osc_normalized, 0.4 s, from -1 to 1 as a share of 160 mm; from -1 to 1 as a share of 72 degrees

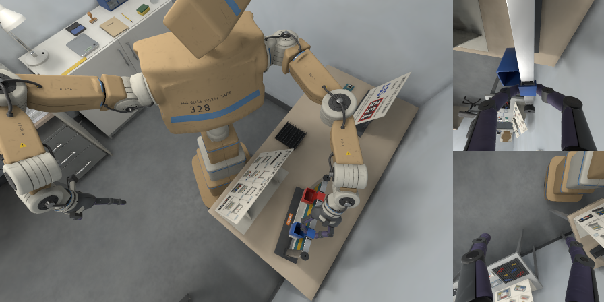R 317 -489 447, 0 0 -100, 0 100 0, 126, tips 0 -74 146, 0 74 147. L 616 175 308, 32 -33 -89, 70 72 -2, 20, tips 0 18 145, 0 -19 146. Base. Camera 573 -91 1149, -41 9 -91, 32 94 -5

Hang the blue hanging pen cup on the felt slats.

[0.000, 0.000, 0.000, 0.000, 0.000, 0.000, -1.00, 0.000, 0.000, 0.000, 0.000, 0.000, 0.000, 0.003, -0.003, -0.018, 0.000, 0.000, 0.000, 0.91, 0.000, 0.000, 0.000, 0.000, 0.000, 0.000, 0.000, 0.000, 0.000]
